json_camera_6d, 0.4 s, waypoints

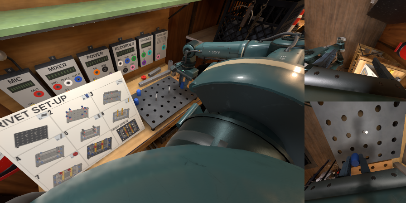R 176 -95 685, 1 66 75, -63 -58 52, 24. L -387 338 152, 0 66 75, -70 -54 47, 110. Base. Head -49 48. Camera 551, 0 -67 -74
{"right": {"position": [0.176, -0.095, 0.685], "rotation": [-0.779, 0.473, -0.412, -0.627, -0.581, 0.519], "gripper": 0.024}, "left": {"position": [-0.387, 0.338, 0.152], "rotation": [-0.711, 0.527, -0.465, -0.703, -0.537, 0.467], "gripper": 0.110}, "base": [0.000, 0.000, 0.000], "head": [-0.850, 0.840]}

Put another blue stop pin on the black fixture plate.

{"right": {"position": [0.065, -0.025, 0.623], "rotation": [-0.778, 0.469, -0.417, -0.628, -0.582, 0.517], "gripper": 0.000}, "left": {"position": [-0.387, 0.338, 0.152], "rotation": [-0.711, 0.527, -0.465, -0.703, -0.537, 0.466], "gripper": 0.110}, "base": [0.000, 0.000, 0.000], "head": [-0.849, 0.840]}
